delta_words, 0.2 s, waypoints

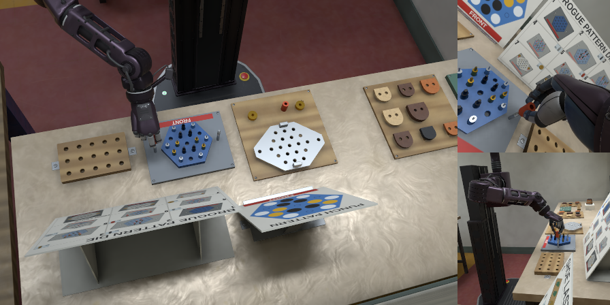R -103 1007 504, 1 100 -4, 25 -4 -97, 9, tips 12 27 104, 21 50 105, 5 49 105, -8 36 47, -18 35 43. Base. Camera 1908, 8 90 42, 100 -9 0

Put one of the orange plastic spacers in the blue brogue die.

R right 1 down 3 near 1 close 9t501513496i498493498m500494498r500499500l500500500 B500500500
